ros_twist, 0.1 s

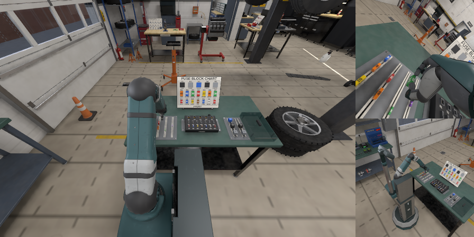R 64 -591 113, 0 0 -100, -2 -100 0, 14, tips 17 26 107, 17 66 108, 7 44 63. Base. Head -90 47. Camera -58 93 817, 0 -69 -73, -100 0 0

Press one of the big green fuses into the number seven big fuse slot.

twist: {linear: {x: 0.000, y: 0.000, z: 0.000}, angular: {x: 0.00, y: 0.00, z: 0.00}}
gripper: {position: 0.000}
thumb: {thumb_x: 0.000, thumb_y: 0.000, thumb_z: 0.000}
index: {index_x: 0.000, index_y: 0.000, index_z: 0.000}
middle: {middle_x: 0.000, middle_y: 0.000, middle_z: 0.000}
cmd_vel: {linear: {x: -0.231, y: 0.000}, angular: {z: 0.00}}
head: {pan: 0.00, tilt: 0.00}
